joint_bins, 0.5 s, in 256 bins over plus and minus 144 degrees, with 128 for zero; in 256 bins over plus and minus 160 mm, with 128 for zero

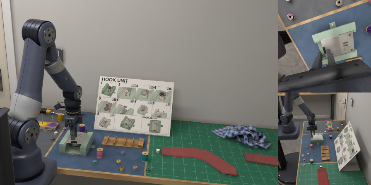R joints 23 25 118 -1 37 68, 342 -119 87, 0 -1 -100, 100 0 0, 18. Torso joints 547. Base. Camera -907 -490 814, 93 6 -36, 8 -99 6

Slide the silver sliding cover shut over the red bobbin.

129 115 126 128 143 127 138 128 128 128 128
